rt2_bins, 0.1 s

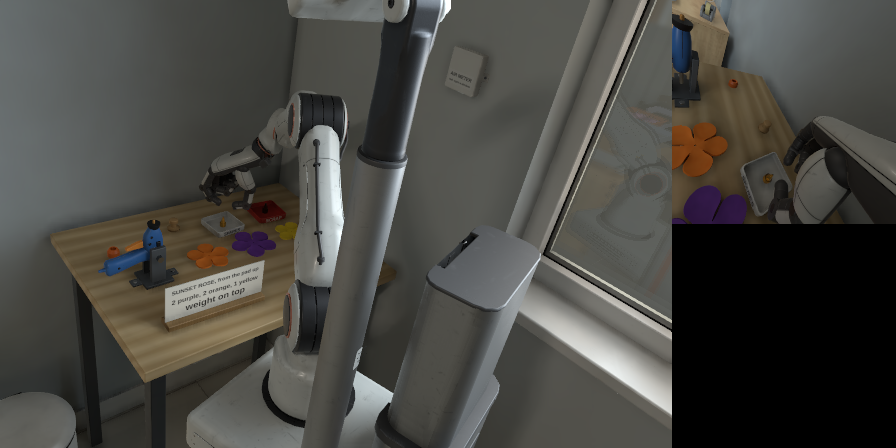R 633 -382 63, 0 0 -100, 92 40 0, 14, tips 24 41 154, 24 92 157, 9 62 105, -14 57 94, -30 55 85. Base. Camera -293 641 859, 42 -75 -50, -81 -56 16

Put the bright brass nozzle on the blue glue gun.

0 129 130 124 128 128 139 228 128 128 128 128 128 128 128 128 128 128 128 128 128 128 128 128 128 128
